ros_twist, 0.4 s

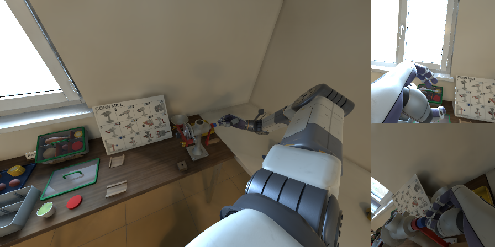R 416 -568 194, 38 92 -11, 93 -38 5, 0, tips 15 39 124, 21 55 125, 5 48 117, -10 40 66, -21 39 60. L 439 263 340, 51 -72 -47, -80 -20 -57, 48, tips 15 -15 124, 24 -78 125, 6 -79 126, -10 -40 66, -21 -39 59. Head -40 38. Camera 116 -56 624, 60 -51 -61, -64 -76 0

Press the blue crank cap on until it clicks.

right_twist: {linear: {x: 0.000, y: -0.003, z: -0.001}, angular: {x: 0.38, y: 0.48, z: 0.08}}
right_gripper: {position: 0.001}
right_thumb: {thumb_x: 0.000, thumb_y: 0.000, thumb_z: 0.000}
right_index: {index_x: 0.000, index_y: 0.000, index_z: 0.000}
right_middle: {middle_x: 0.000, middle_y: 0.013, middle_z: 0.017}
right_ring: {ring_x: 0.000, ring_y: 0.000, ring_z: 0.000}
right_little: {little_x: 0.000, little_y: 0.000, little_z: 0.000}
left_twist: {linear: {x: 0.000, y: 0.000, z: 0.000}, angular: {x: 0.00, y: 0.00, z: 0.00}}
left_gripper: {position: 0.048}
left_thumb: {thumb_x: 0.000, thumb_y: 0.000, thumb_z: 0.000}
left_index: {index_x: 0.000, index_y: 0.000, index_z: 0.000}
left_middle: {middle_x: 0.000, middle_y: 0.000, middle_z: 0.000}
left_ring: {ring_x: 0.000, ring_y: 0.000, ring_z: 0.000}
left_little: {little_x: 0.000, little_y: 0.000, little_z: 0.000}
head: {pan: 0.00, tilt: 0.00}
